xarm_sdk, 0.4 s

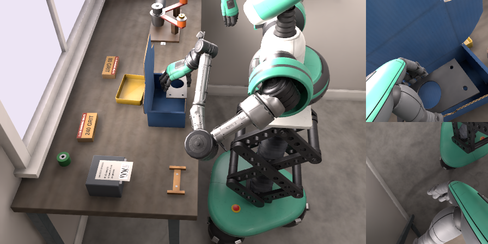R 247 -507 995, 16 -73 -67, -46 54 -70, 96, tips 15 -12 123, 21 106 124, 4 106 125, -13 107 122, -28 104 102. L 403 53 994, 0 -9 -100, -99 -14 1, 70, tips 16 -3 125, 21 -88 125, 4 -88 125, -12 -89 121, -27 -89 109. Base. Camera 210 1043 1905, 11 -66 -75, -98 -18 1
right.set_servo_cartesian([247.3, -507.5, 995.3, -133.5, -14.4, -154.4])
right.set_gripper_position(850)
right.move_thumb(14.9, -12.1, 123.1)
right.move_index(21.1, 105.7, 124.2)
right.move_middle(4.0, 106.3, 125.3)
right.move_ring(-12.5, 106.7, 121.6)
right.move_little(-28.1, 104.4, 102.2)
left.set_servo_cartesian([403.0, 53.1, 993.6, 179.4, -5.4, -82.0])
left.set_gripper_position(621)
left.move_thumb(15.7, -3.1, 124.7)
left.move_index(20.6, -88.3, 125.4)
left.move_middle(3.8, -88.1, 124.9)
left.move_ring(-12.1, -89.0, 121.5)
left.move_little(-27.4, -88.7, 109.4)
base.move(0.0, 0.0, 0.0)

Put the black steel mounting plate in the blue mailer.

right.set_servo_cartesian([246.0, -505.3, 996.8, -133.3, -14.4, -154.4])
right.move_thumb(14.9, -12.0, 123.1)
left.set_servo_cartesian([401.7, 55.2, 995.0, 179.5, -5.6, -82.0])
left.set_gripper_position(491)
left.move_thumb(15.4, -19.5, 124.7)
left.move_index(20.3, -77.2, 125.5)
left.move_middle(3.9, -84.5, 124.7)
left.move_ring(-12.1, -86.2, 121.5)
left.move_little(-27.9, -89.0, 109.1)
base.move(7.2, -19.5, 0.0)
